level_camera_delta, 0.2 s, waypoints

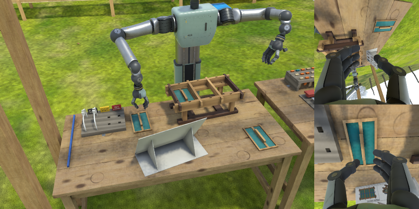R -177 1106 1515, 2 100 1, 98 -2 22, 32, tips 0 -26 145, 23 24 146, 0 24 146, -23 24 147. L 707 871 1635, -43 82 -38, 26 -30 -92, 34, tips 0 27 145, 23 -25 146, 0 -25 147, -23 -25 147. Base. Camera 1251, -3 59 81, 100 6 0

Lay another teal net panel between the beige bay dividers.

R489544496499500501500t500500500i500500500m500500500r500500500 L500500499500500500501t500500500i500500500m500500500r500500500
